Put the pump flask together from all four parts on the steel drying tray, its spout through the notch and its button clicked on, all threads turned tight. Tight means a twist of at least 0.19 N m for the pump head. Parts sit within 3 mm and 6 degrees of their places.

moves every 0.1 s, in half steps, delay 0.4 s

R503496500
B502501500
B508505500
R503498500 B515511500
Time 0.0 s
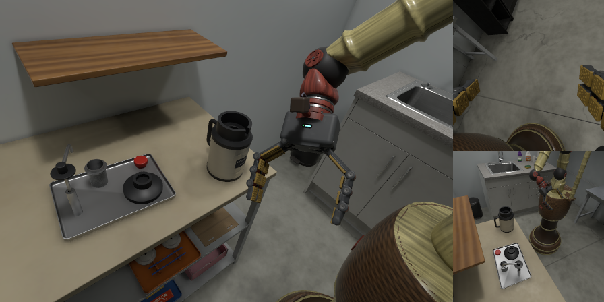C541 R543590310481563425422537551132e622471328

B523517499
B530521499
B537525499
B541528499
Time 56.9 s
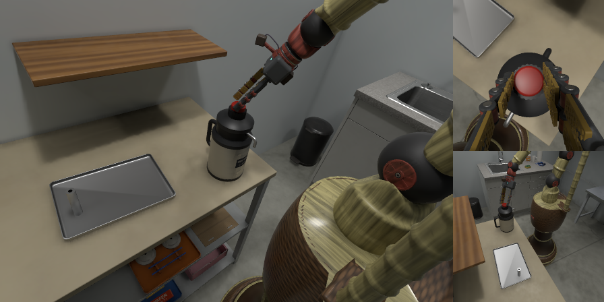C541 R529598414451586513524499597042e595467337

hold
R502520499
R502508499
R502500499
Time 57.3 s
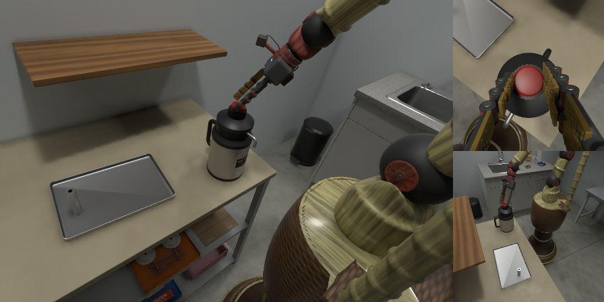C541 R529598414450585513524499597042e595467338

R503494497
R503492497
hold
hold
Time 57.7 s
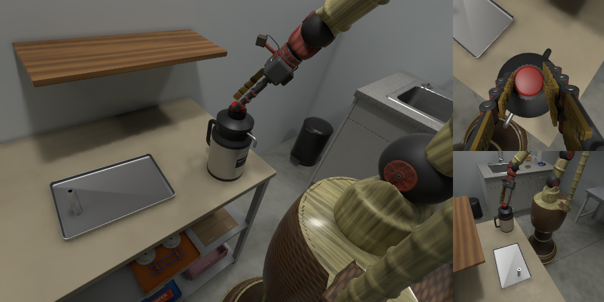C541 R529598414451586513524499597042e595467337

hold
hold
R503496497500500500500
hold
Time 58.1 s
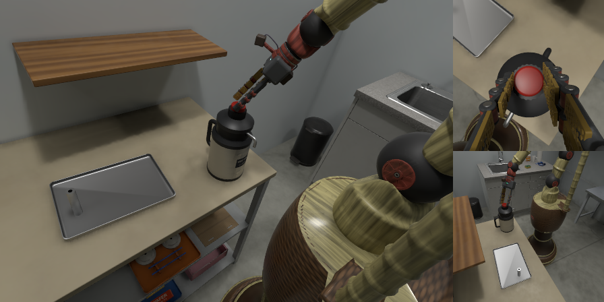C541 R529598414451586513524499597042e596466337

hold
hold
R503496497500500500524
hold
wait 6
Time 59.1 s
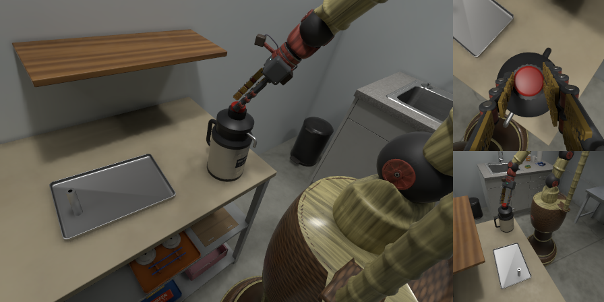C541 R529598414451586513524499597042e596466337

hold
hold
R504484499
R504452499498500501500
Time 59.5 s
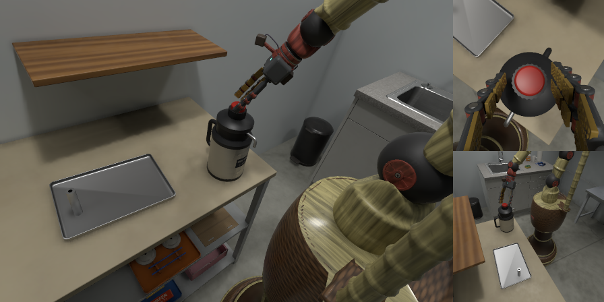C541 R529598414452587513524499597066e596466337

R509418498
R519390495
R528386493
R526398494
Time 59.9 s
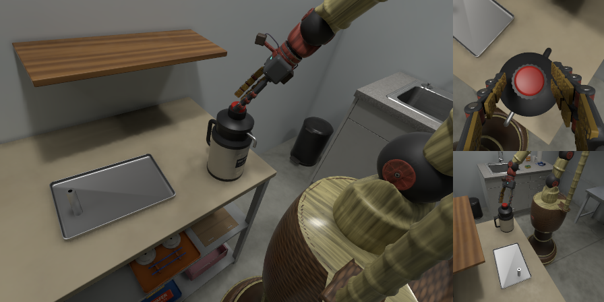C541 R529597414452587513524499597066e596466336

R520428496
R510462500
hold
hold
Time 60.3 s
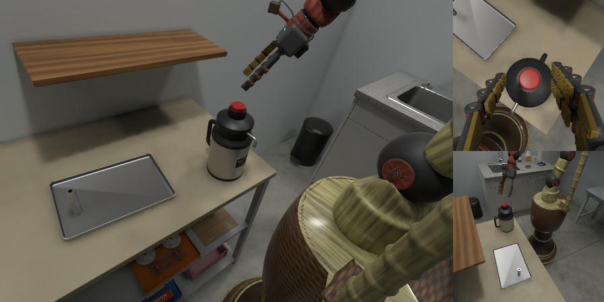C541 R532576413451586513524499597066e601462324

hold
hold
hold
hold
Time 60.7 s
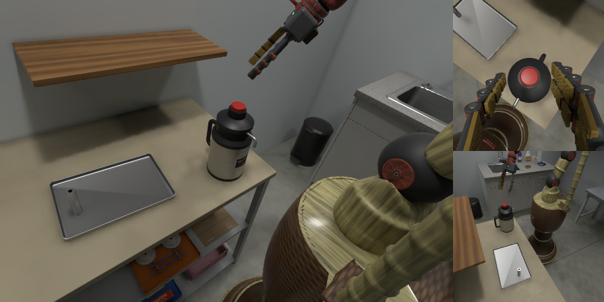C541 R534570413451586512524500597066e604462319

hold
hold
hold
hold
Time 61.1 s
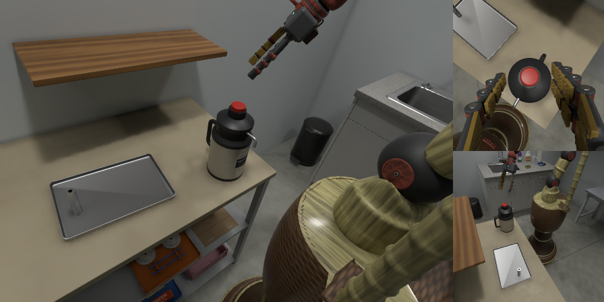C541 R534570413451586512524500597066e604462319

hold
hold
hold
hold
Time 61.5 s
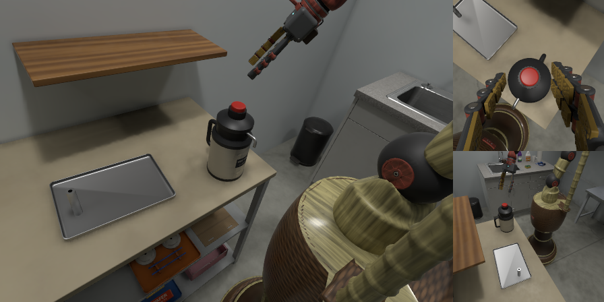C541 R534570413451586512524500597066e604462319

hold
hold
hold
hold
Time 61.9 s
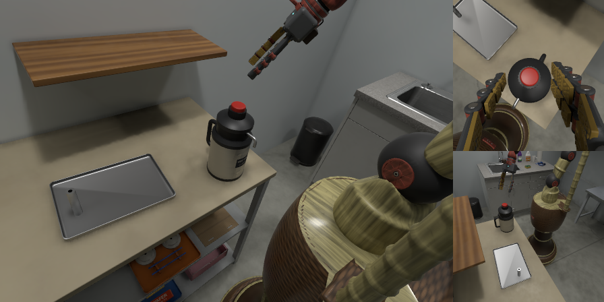C541 R534570413451586512524500597066e604462319

done
